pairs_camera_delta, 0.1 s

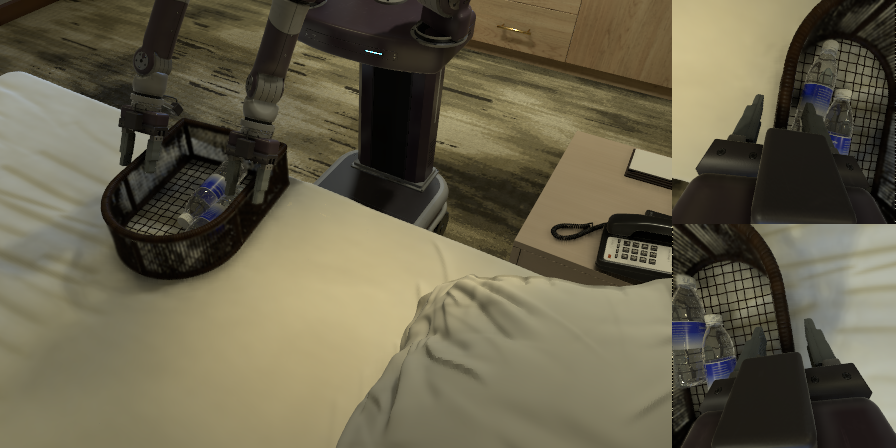R -443 -134 1327, -21 95 21, -91 -27 30, 56. L -192 -64 1241, -22 95 20, -91 -27 30, 56. Camera 912, -1 -73 -68

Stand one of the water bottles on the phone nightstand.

R: position x=+3 y=-31 z=-20 rotation rx=+0.1 ry=+0.1 rz=-0.1 | L: position x=+3 y=-33 z=-22 rotation rx=+0.0 ry=+0.0 rz=-0.1
